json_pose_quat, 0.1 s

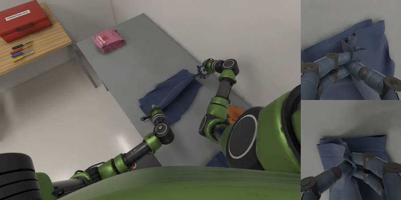R 605 -446 109, 28 14 -95, -85 -42 -31, 0, tips 0 -6 142, 12 6 144, -12 6 144. L 379 -86 114, 43 4 -90, 90 1 43, 0, tips 0 3 140, 12 -7 144, -12 -7 144. Base. Camera 94 -13 883, 43 -8 -90, -18 -98 0
{"right": {"position": [0.605, -0.446, 0.109], "rotation": [0.133, -0.838, 0.522, -0.084], "gripper": 0.000, "thumb": [0.000, -0.006, 0.142], "index": [0.012, 0.006, 0.144], "middle": [-0.012, 0.006, 0.144]}, "left": {"position": [0.379, -0.086, 0.114], "rotation": [0.146, 0.683, 0.696, 0.169], "gripper": 0.000, "thumb": [0.000, 0.003, 0.140], "index": [0.012, -0.007, 0.144], "middle": [-0.012, -0.007, 0.144]}, "base": [0.000, 0.000, 0.000]}

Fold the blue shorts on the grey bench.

{"right": {"position": [0.596, -0.451, 0.093], "rotation": [0.139, -0.837, 0.522, -0.087], "thumb": [0.000, 0.012, 0.131], "index": [0.012, -0.008, 0.137], "middle": [-0.012, -0.008, 0.137]}, "left": {"position": [0.360, -0.097, 0.091], "rotation": [0.124, 0.684, 0.696, 0.177], "thumb": [0.000, -0.013, 0.131], "index": [0.012, 0.007, 0.137], "middle": [-0.012, 0.008, 0.137]}}
